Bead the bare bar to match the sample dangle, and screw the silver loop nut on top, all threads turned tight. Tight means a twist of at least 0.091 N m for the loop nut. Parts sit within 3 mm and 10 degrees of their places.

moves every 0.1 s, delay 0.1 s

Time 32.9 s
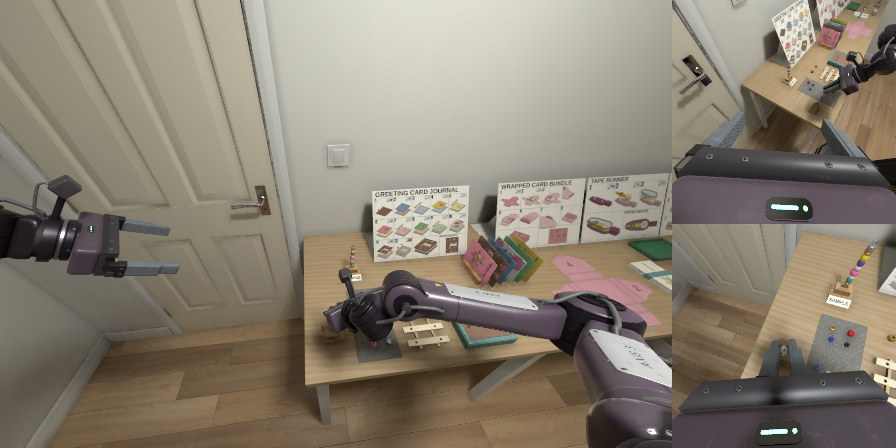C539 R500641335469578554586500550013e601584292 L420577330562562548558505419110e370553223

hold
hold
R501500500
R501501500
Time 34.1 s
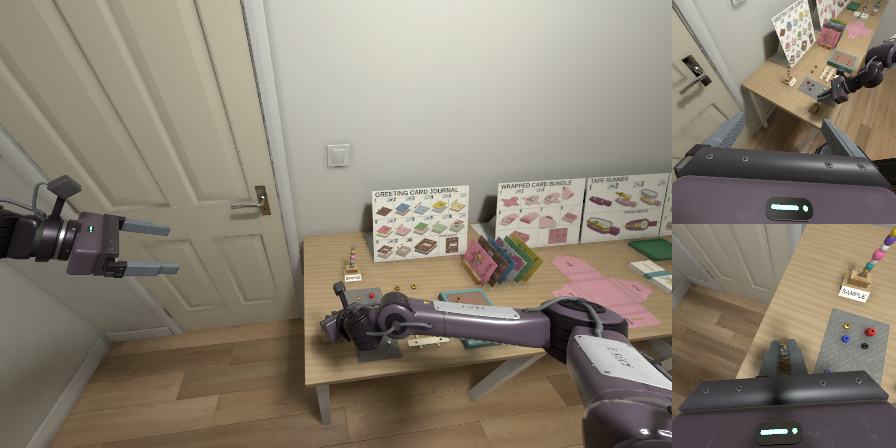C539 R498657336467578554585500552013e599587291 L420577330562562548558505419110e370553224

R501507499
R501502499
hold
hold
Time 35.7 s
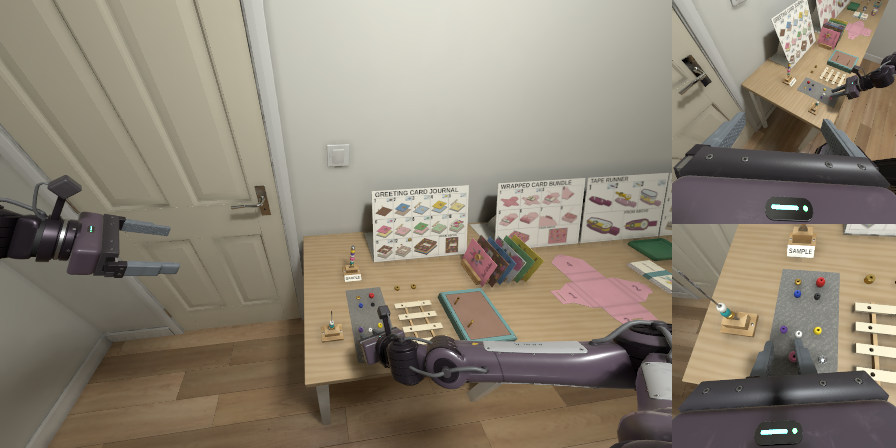C539 R527666327480578559595500531029e615580277 L419577330562562548558505419110e370553224

R507513499500501499500
R503511499
R501506499
R501502499
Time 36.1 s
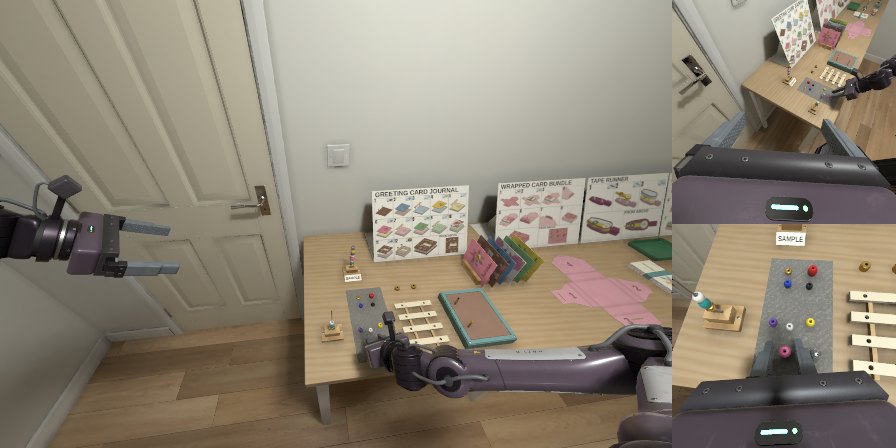C539 R530671327482578560596500529029e615581276 L419577331562562548558505419110e370553224

hold
hold
R500507500
R500514501500500501500
R500514500
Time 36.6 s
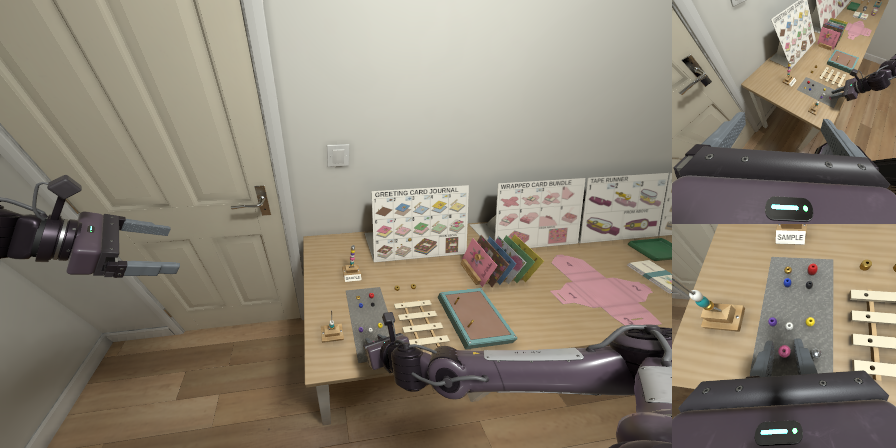C539 R530674327482578560596500529029e614583277 L419577330562562548558505419110e370553224

R501510500
R500505499
hold
hold
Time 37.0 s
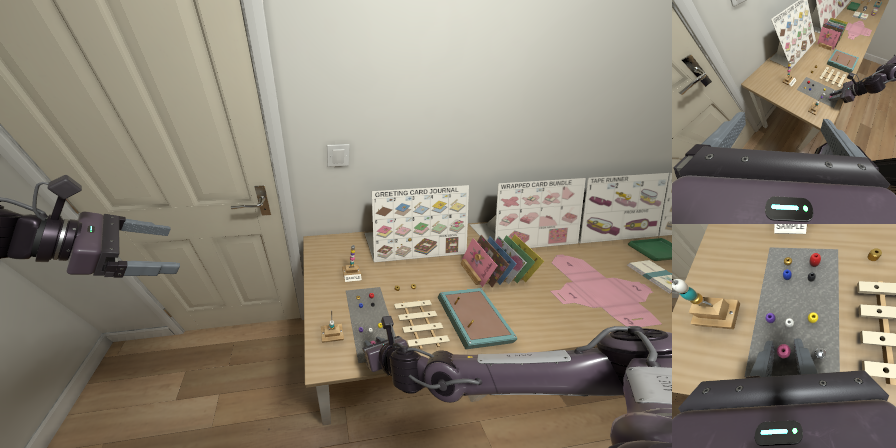C539 R530678327481578560596500529029e613585277 L419577330562562548558505419110e370553224

R501499500500500500471
hold
hold
hold
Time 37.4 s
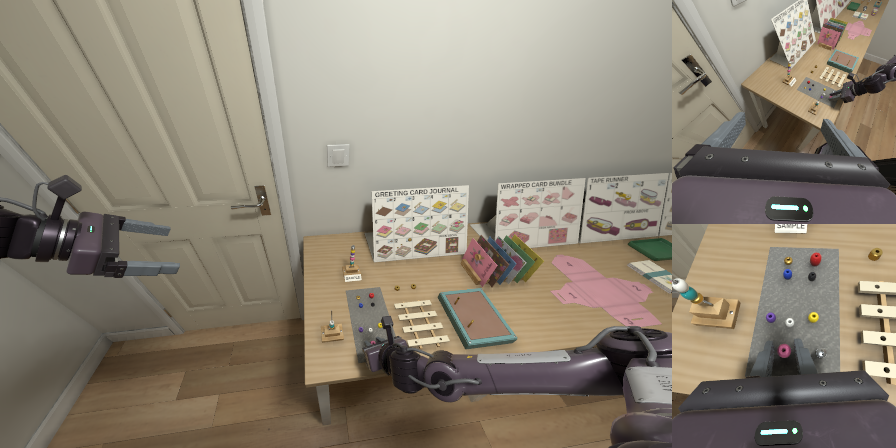C539 R530678327481578560596500529029e613585277 L419577330562562548558505419110e370553224

hold
hold
R501498499
R500492499
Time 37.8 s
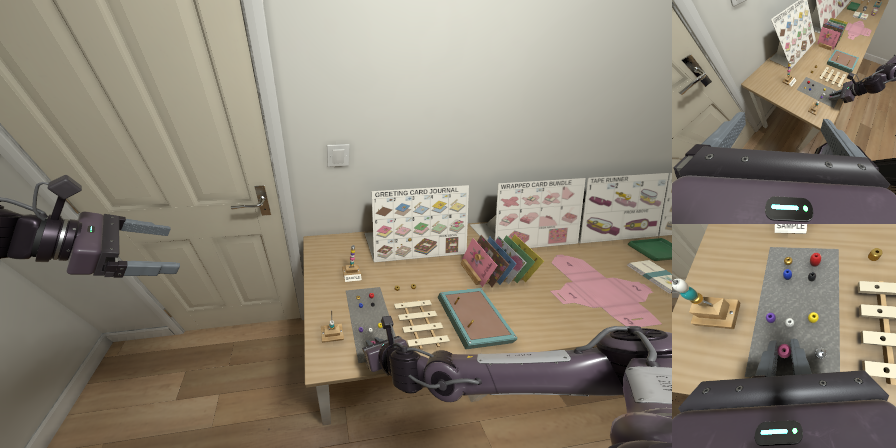C539 R530678327481578560596500529019e613585277 L419577330562562548558505419110e370553224

R498484500
R490473502500498500500
R481464504499496500500
R474460507499494500500
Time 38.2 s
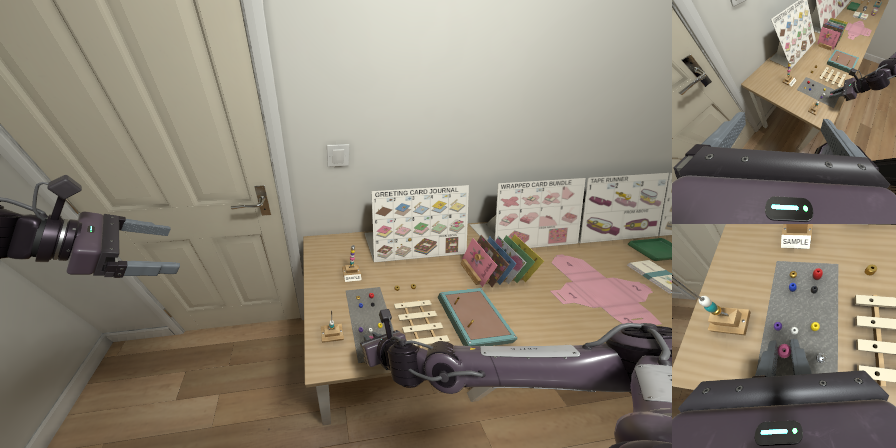C539 R526668328480578559595501532019e614582277 L419577330562562548558505419110e369553224

R471461508500493500500e491496516
R469461508500493500500
R468462508500492500500
R466467508500492500500
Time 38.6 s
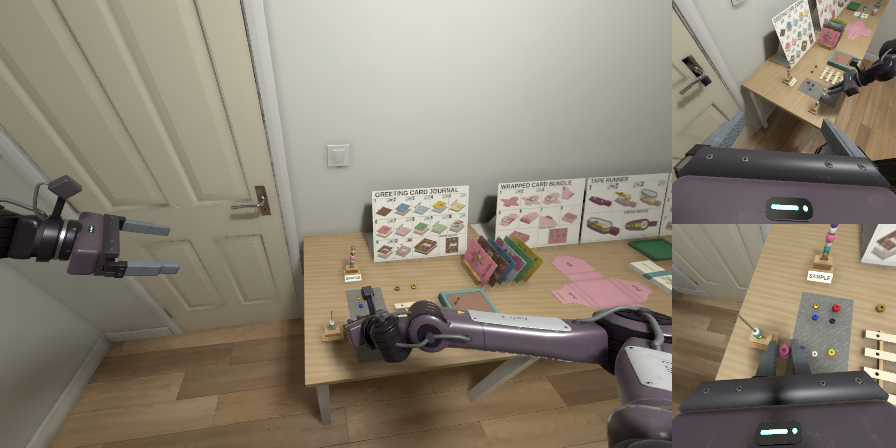C539 R513651332474578557591501541019e611581283 L419577331562562548558505419110e370553224

R465474509500492500500
R472485507500494499500
R482494504500496499500
R491498502500497500500
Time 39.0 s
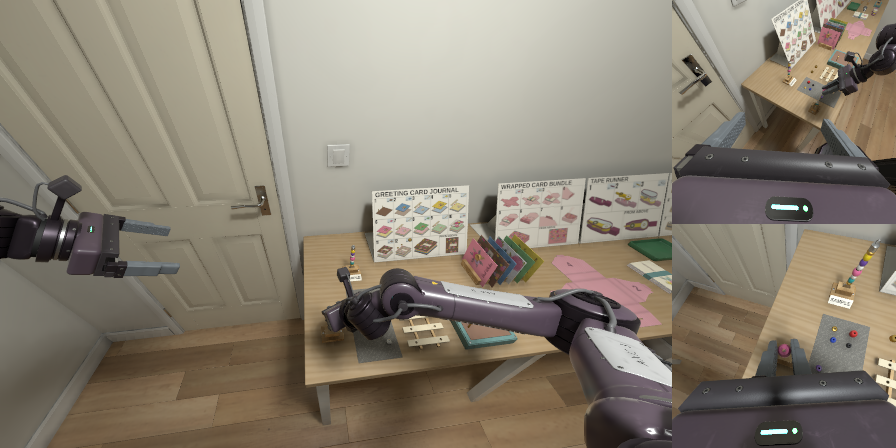C539 R499642336469578554586500551019e601583292 L420577330562562548558505419110e370553223

hold
hold
hold
R501504498
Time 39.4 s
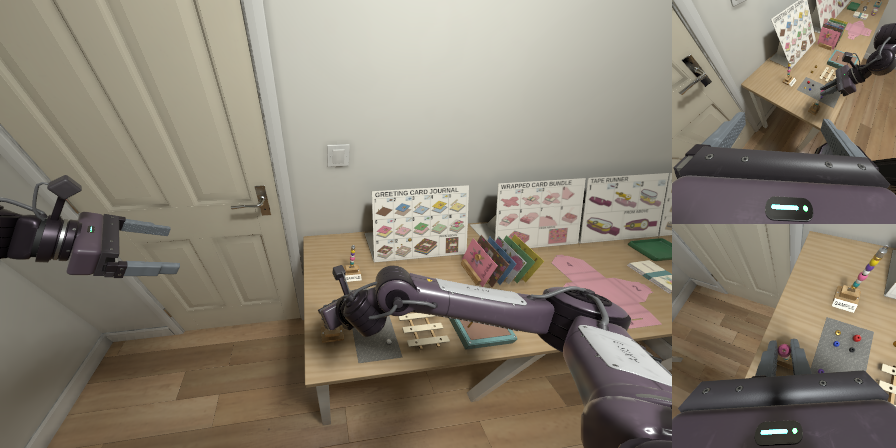C539 R498641336468578553585500552019e598584294 L420577330562562548558505419110e370553223

R501509498
R502514499
R502520500
R502528499
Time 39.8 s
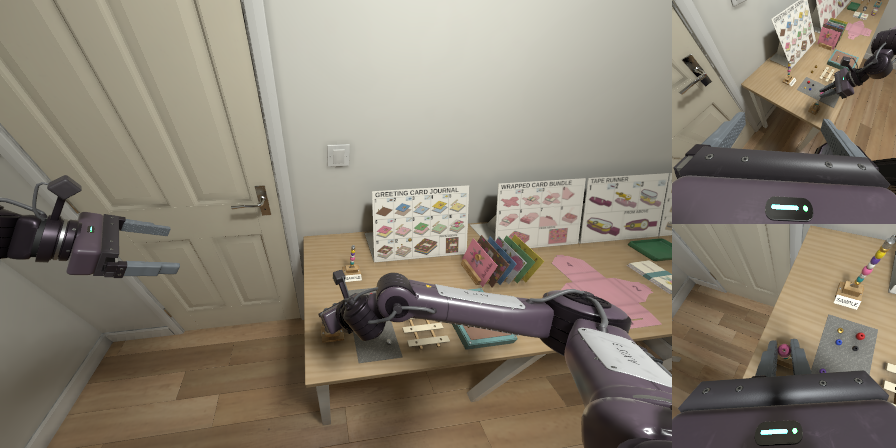C539 R498647336468579553585500552019e599584293 L420577330562562548558505419110e370553223

R501532498
R501524499
R501514499500500500510
R501506499
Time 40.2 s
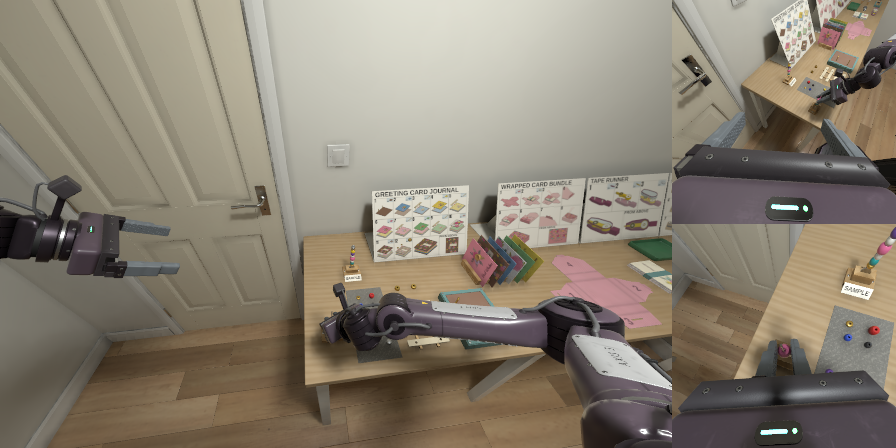C539 R498658336468579553585500552019e599587291 L420577330562562548558505419110e370553223

hold
hold
hold
hold
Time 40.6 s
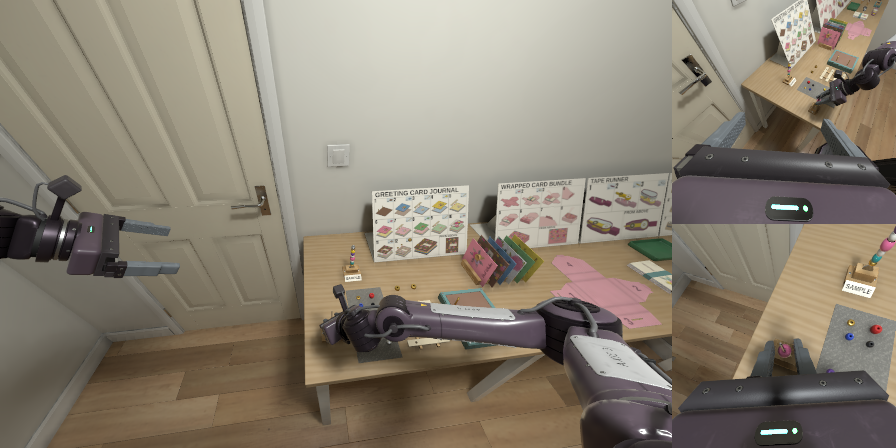C539 R498659336468579553585500552029e599588291 L420577330562562548558505419110e370553223

hold
hold
R505497493
R510495488
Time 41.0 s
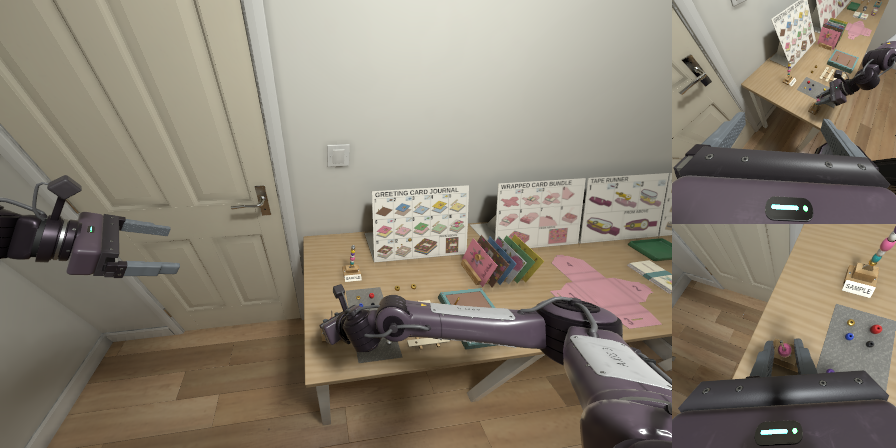C539 R498659336468579553585500552029e599588291 L420577330562562548558505419110e370553223

R522498488500497501500
R534502492501492501494
R541507501501489501500
R544512508501487501500
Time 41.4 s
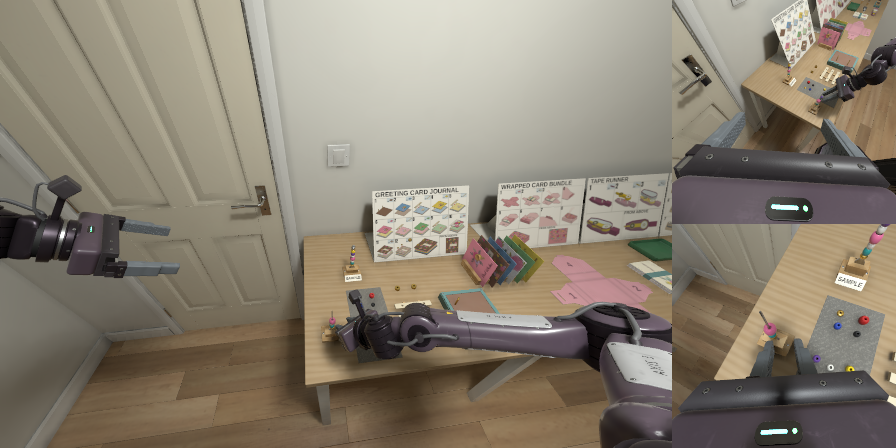C539 R509659332463578550581500559029e608582285 L420577330562562548558505419110e370553223

R542514511501487501500
R537514510501488501500
R527514506500491500500
R516514503500495500500
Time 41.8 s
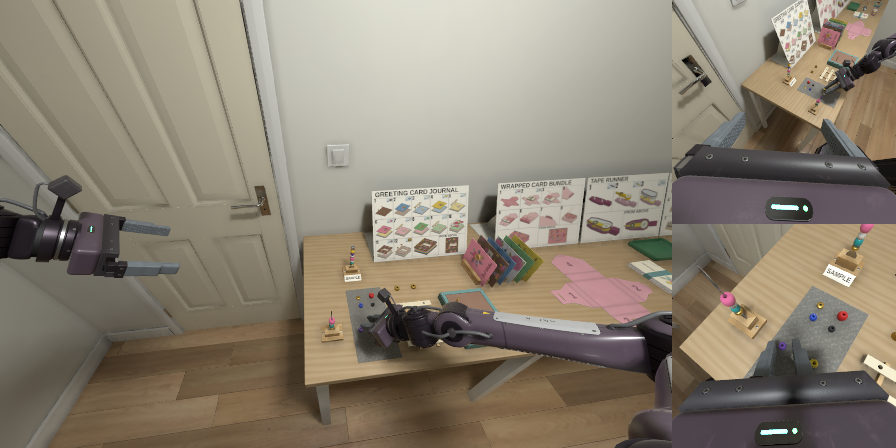C539 R526666337454577544569500573023e618575276 L419577330562562548558505419110e369553224

R507514501
R502512500
R501507499
hold
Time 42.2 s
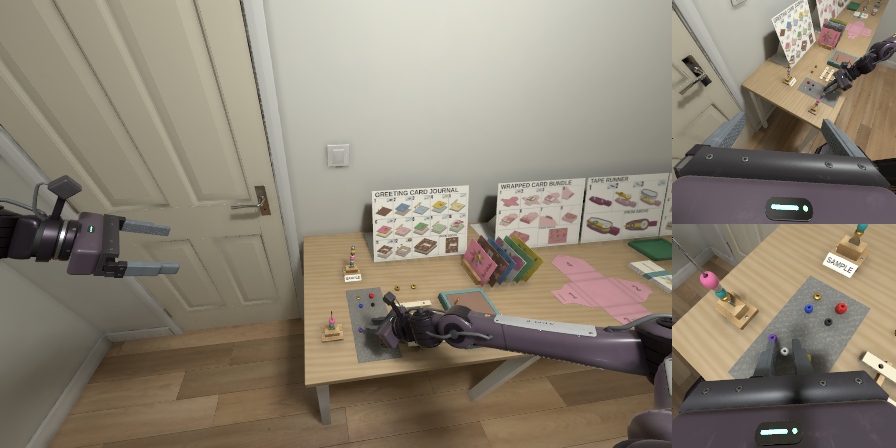C539 R529671337452577542567500575023e618575276 L419577330562562548558505419110e370553224

hold
hold
R500507500
R499514501
R499514500
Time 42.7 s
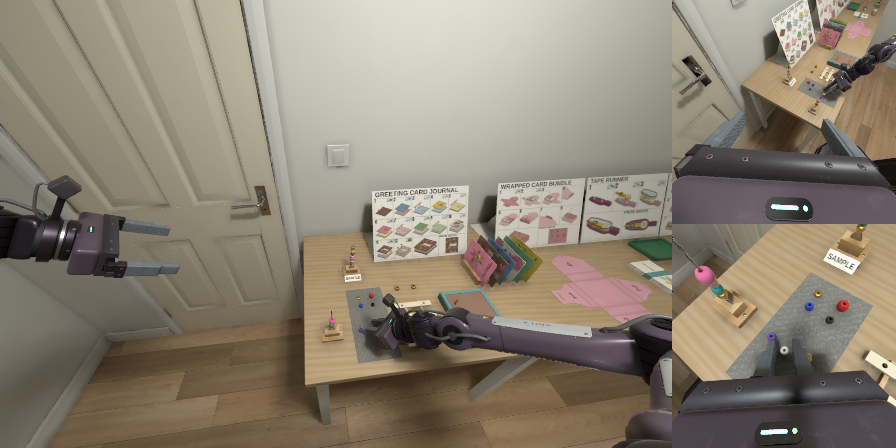C539 R529674337452577542567500574023e617576276 L419577330562562548558505419110e370553224

R500510499
R500505499
hold
hold
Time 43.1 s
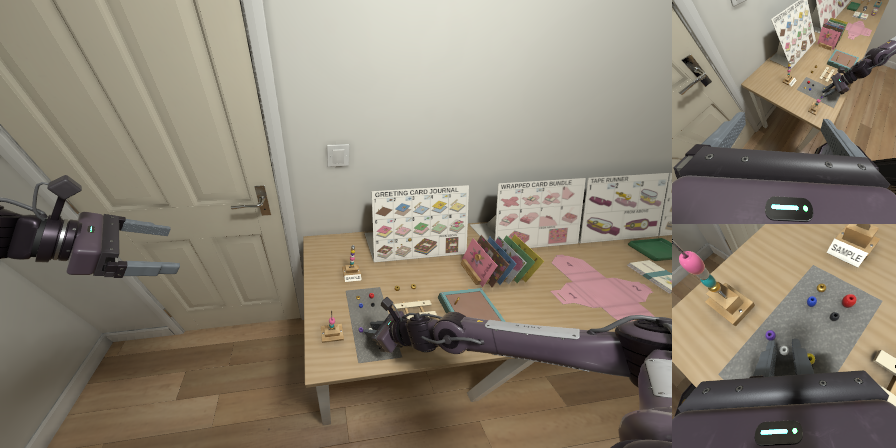C539 R529678338452577542567500575023e615579277 L419577330562562548558505419110e370553224

R501499499500500499477
hold
hold
hold
hold
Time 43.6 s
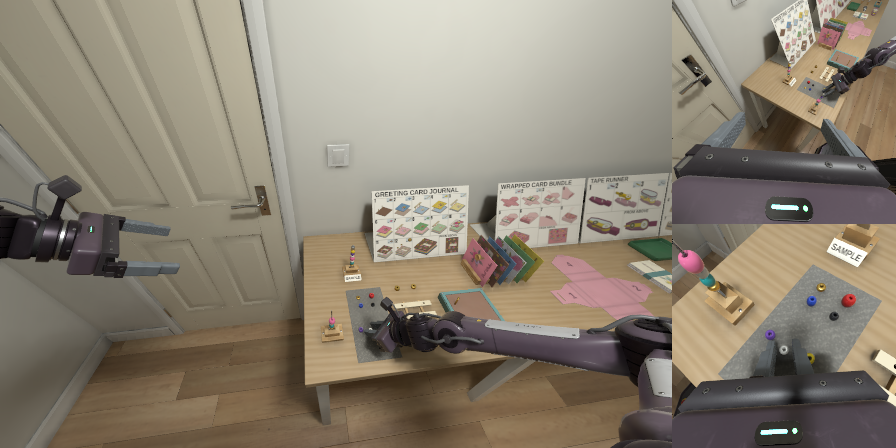C539 R529678338453578542567500575018e615579277 L419577330562562548558505419110e370553224

hold
R500498499
R500492499
R499483499e503492501
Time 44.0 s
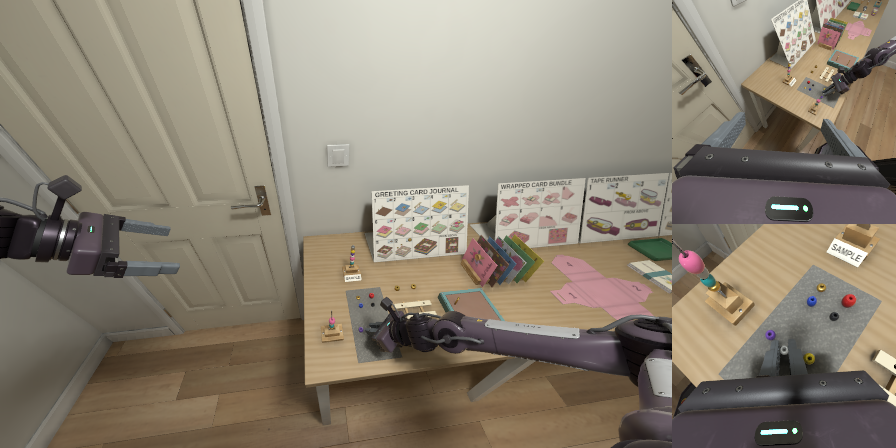C539 R529677338453578542567500575012e615579277 L419577330562562548558505419110e370553224

R492471499500503500500e504489502
R484461499500506500500e502491503
R480456499500508500500e499492506
R476455498500509500500
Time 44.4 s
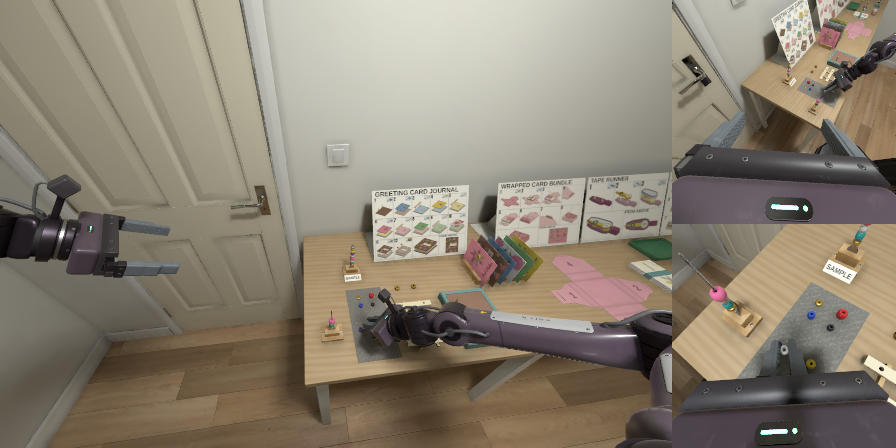C539 R525665338455577544570500571012e617574278 L419577330562562548558505419110e369553224

R472457498500510500500
R468462498500510500500
R462471498500510500500
R460480498500509500500
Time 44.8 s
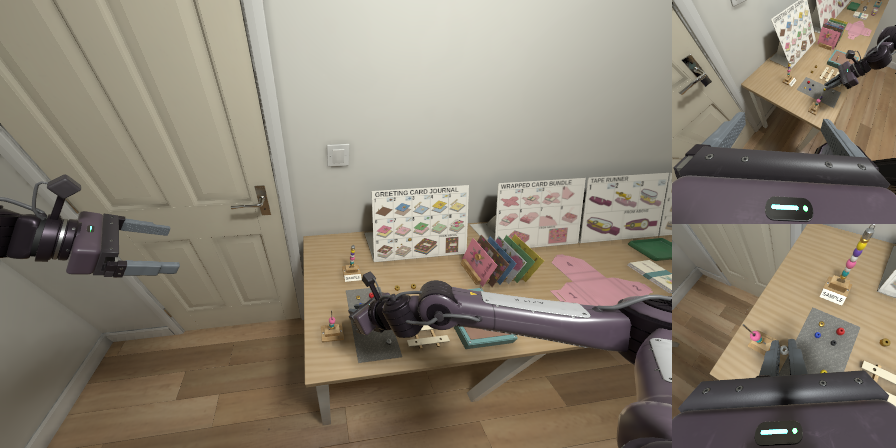C539 R512646337462577551580500560012e613574284 L419577330562562548558505419110e370553224

R468489498500506500500
R480496498500503500500
R491499498
R499499498
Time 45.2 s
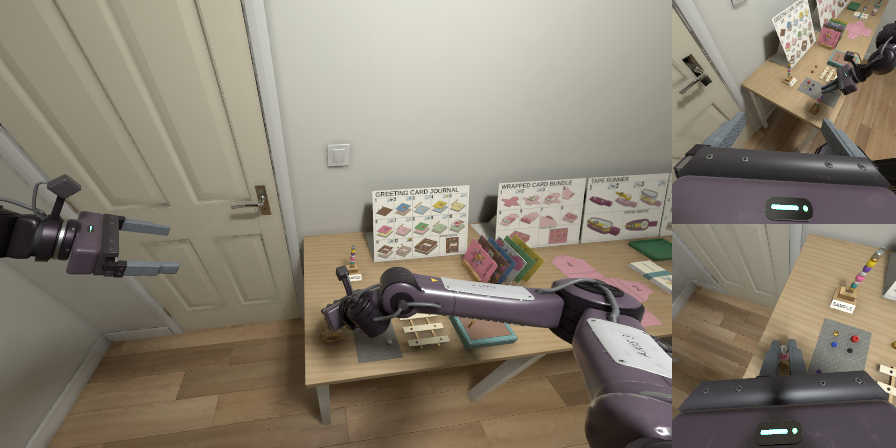C539 R499641336467577554585500552012e600579295 L420577330562562548558505419110e370553223

hold
hold
R501503499500501500500
R502507499
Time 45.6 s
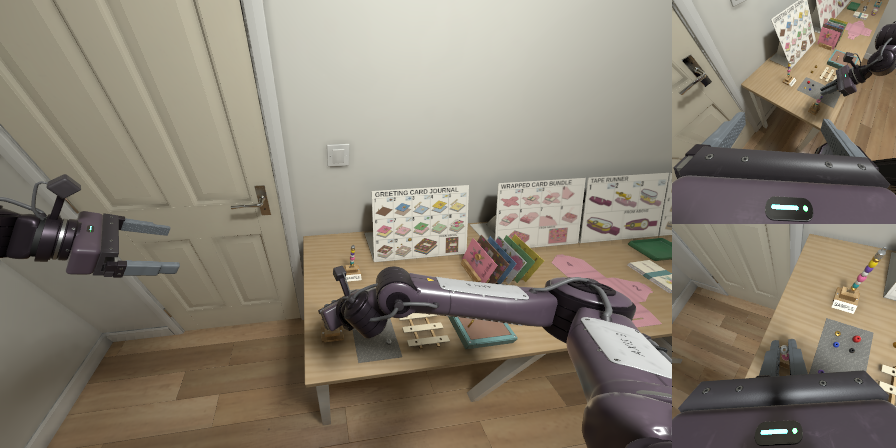C539 R498641336467577554585500552012e599580295 L420577330562562548558505419110e370553224

R502511498
R502515498
R501521499501500501500
R501524499
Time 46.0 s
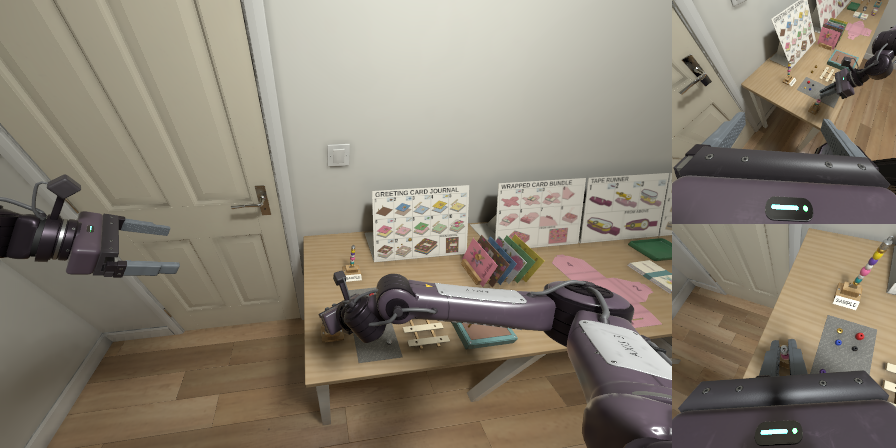C539 R498646336468578554586500551012e599581294 L420577330562562548558505419110e370553223

R501519499
R501512499500500500511
R501505499
hold
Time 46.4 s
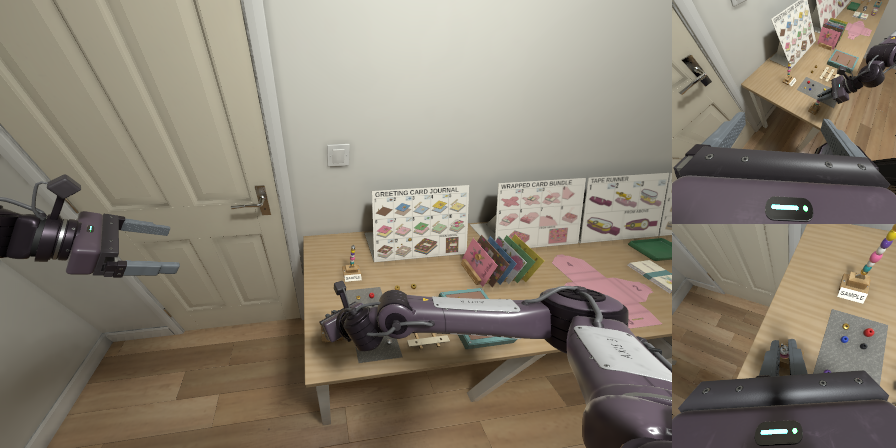C539 R498655336467577555586500551012e599583293 L420577330562562548558505419110e370553224

hold
hold
hold
hold
hold
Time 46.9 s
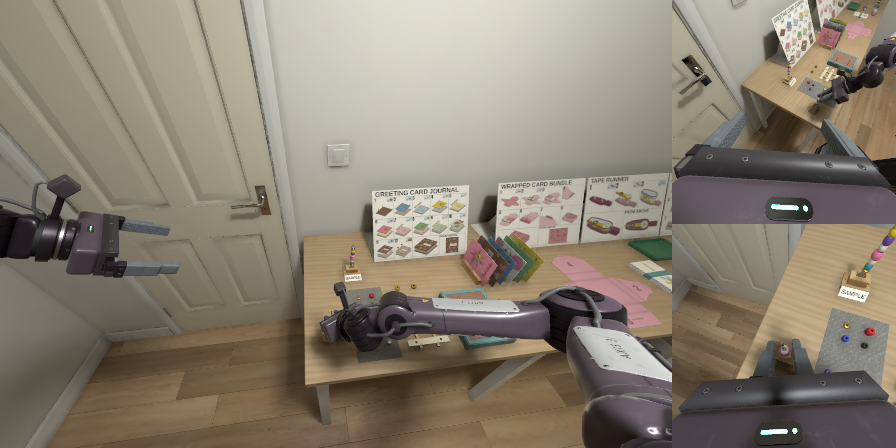C539 R498655336467577555586500551023e599583293 L420577330562562548558505419110e370553224

R505497492
R512496486
R526503491500504500500
R538513499500509500503e519492487
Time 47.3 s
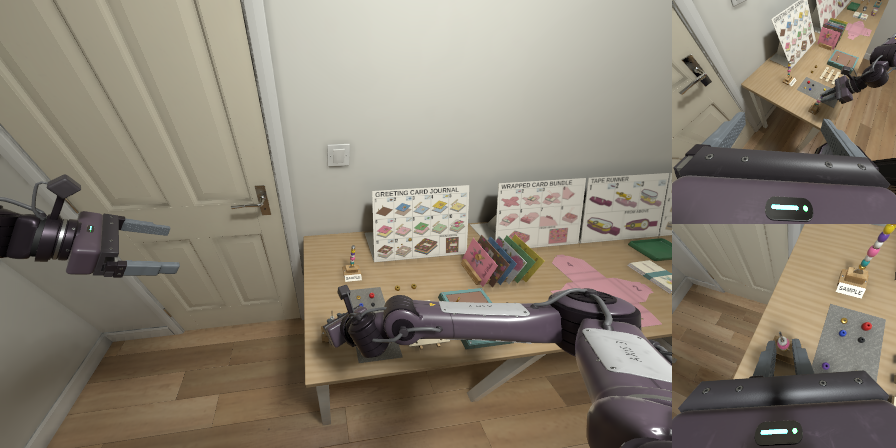C539 R502654333468577555586500551023e602582292 L420577330562562548558505419110e370553223

R542522508500511501500
R540525514501512501500
R530524511501509500500
R517520506500505500500
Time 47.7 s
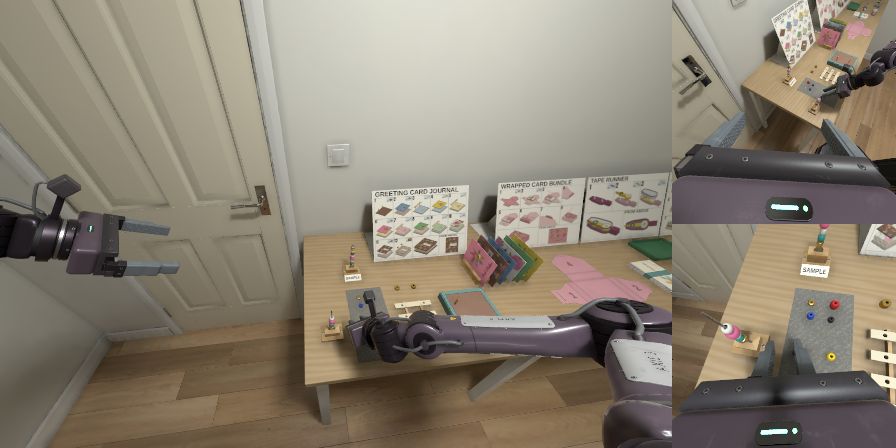C539 R520665337478577560594500535026e609580285 L419577330562562548558505419110e369553224

R508516502
R503513499
R501508499
hold
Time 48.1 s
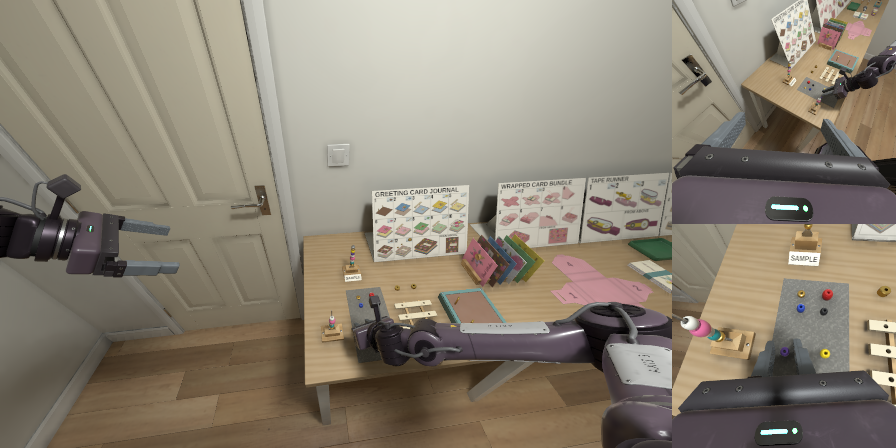C539 R522671338479577560594500533026e609582285 L419577330562562548558505419110e370553224

hold
hold
R501506500
R500513501
R500514501
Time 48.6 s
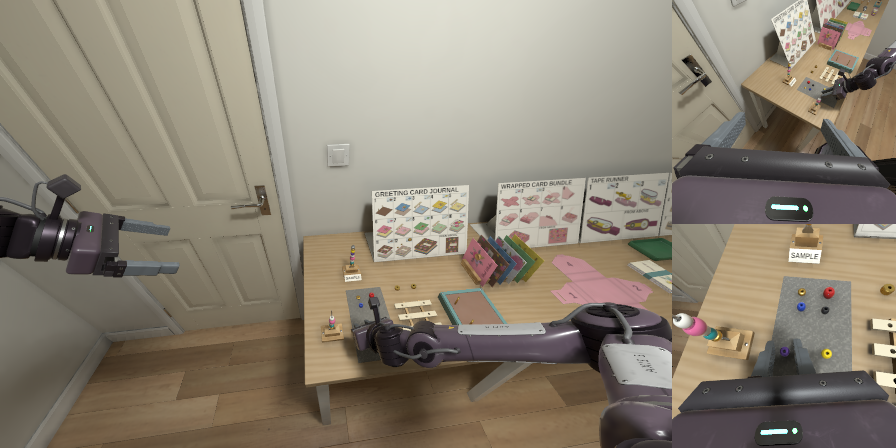C539 R522673338479577560594500533026e608582285 L419577330562562548558505419110e370553224

R501511500
R501505499
hold
hold
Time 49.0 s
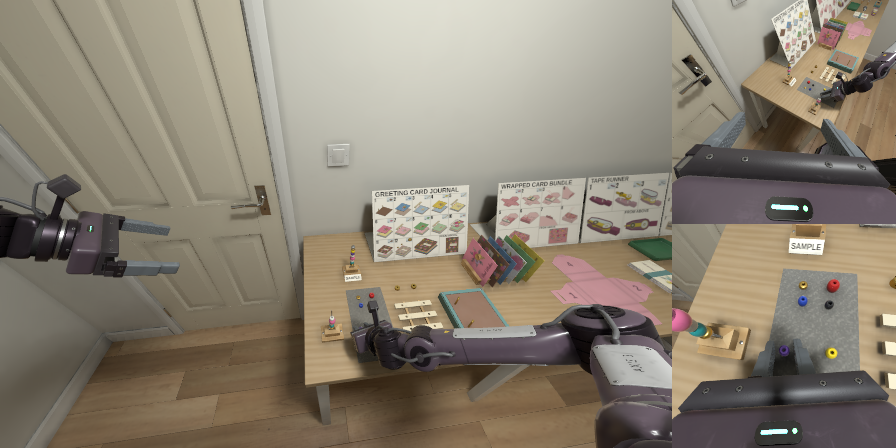C539 R522677339479577560594500533026e606585286 L420577330562562548558505419110e370553224

R501500499500500499474
hold
hold
hold
hold
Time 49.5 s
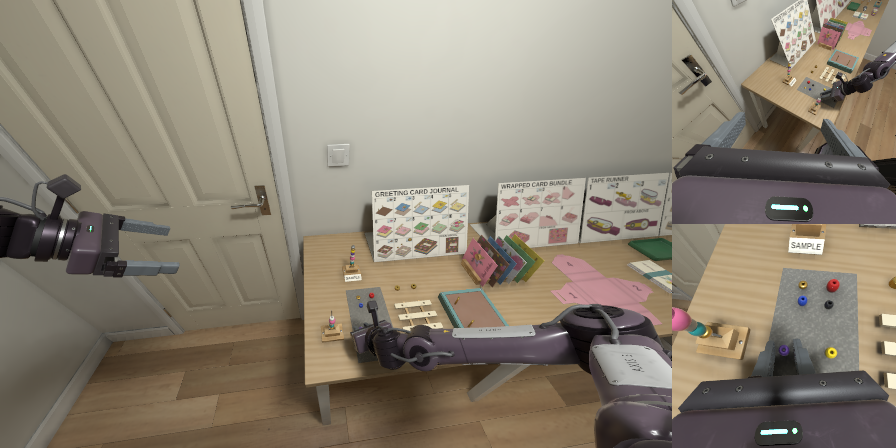C539 R522677339480577560594499533019e606585286 L419577330562562548558505419110e370553224

hold
R500495499
R500489499
R498480498500499501500
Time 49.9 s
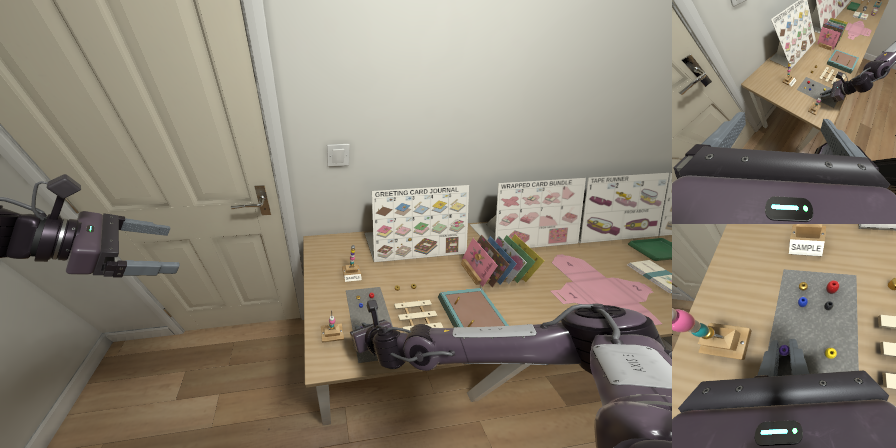C539 R521676339479577560594500533014e606584286 L420577330562562548558505419110e370553224

R493469495500497500500
R488461491500496500500
R484458489500495500500
R480458489500493500500e499490507
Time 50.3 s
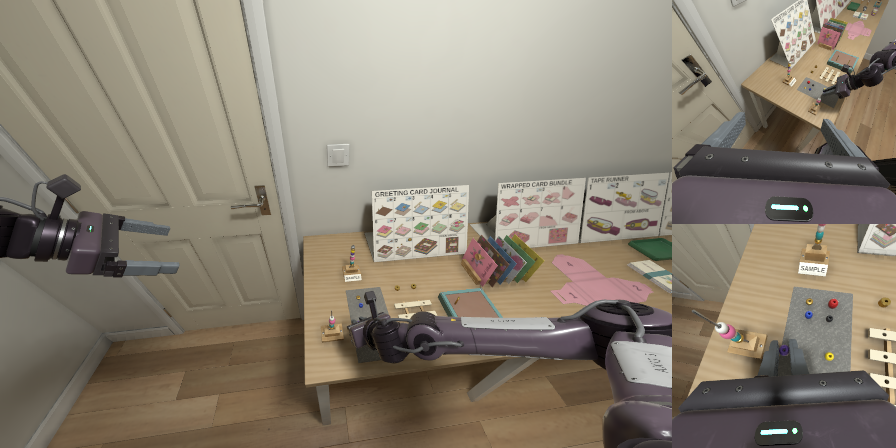C539 R517661336476577559593500537014e609580285 L419577330562562548558505419110e370553224

R478459491500493500500
R474463496500493500500
R469471502500493500500
R471481506500494500500
